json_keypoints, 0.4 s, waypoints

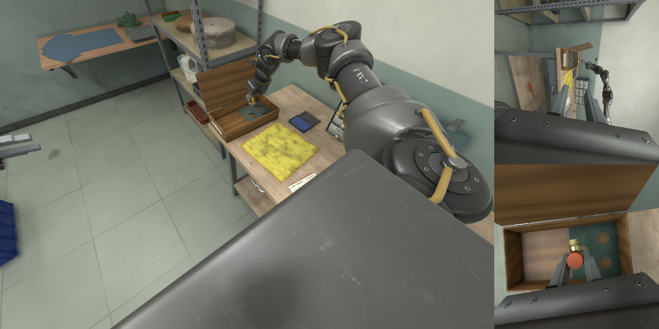R 709 -505 1036, 41 4 -91, 9 -100 -1, 25. L 716 258 1197, 6 -96 -27, -19 -28 94, 30. Base. Camera 108 -42 1558, 46 -33 -83, -59 -81 0
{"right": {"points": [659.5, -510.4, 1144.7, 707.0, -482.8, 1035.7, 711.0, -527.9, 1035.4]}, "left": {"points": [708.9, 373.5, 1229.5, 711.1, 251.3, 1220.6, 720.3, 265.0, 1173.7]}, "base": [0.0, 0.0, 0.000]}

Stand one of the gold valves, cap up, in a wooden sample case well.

{"right": {"points": [664.1, -515.1, 1073.7, 713.9, -501.8, 964.9, 715.2, -521.8, 964.9]}, "left": {"points": [709.1, 373.3, 1229.4, 711.2, 251.1, 1220.5, 720.4, 264.8, 1173.6]}, "base": [-0.2, 0.0, 0.000]}
